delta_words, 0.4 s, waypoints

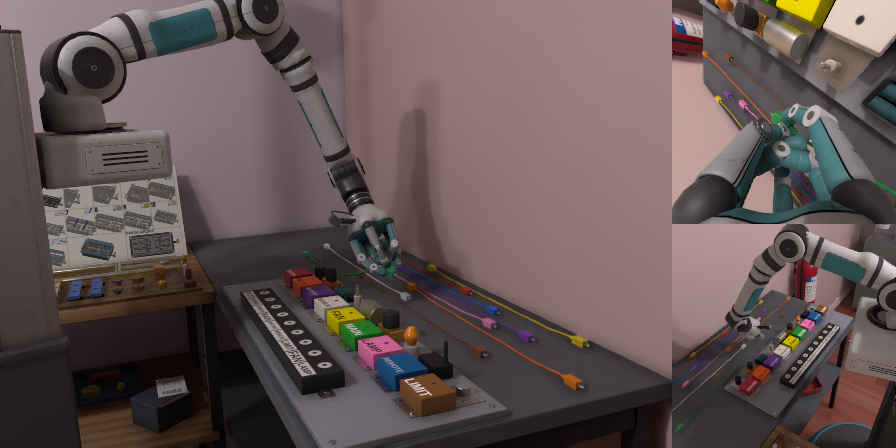R 96 354 1277, 32 76 -57, 25 51 82, 13, tips 0 11 131, 12 -7 146, -13 -18 88, -9 7 145, 12 9 114. Base. Camera 445, -1 19 98, 100 4 0

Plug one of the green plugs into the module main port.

R left 31 up 71 near 19 tipaway 18 ccw 9 open 3t500507492i486509490m500501504r516487487l507498489 B500500500
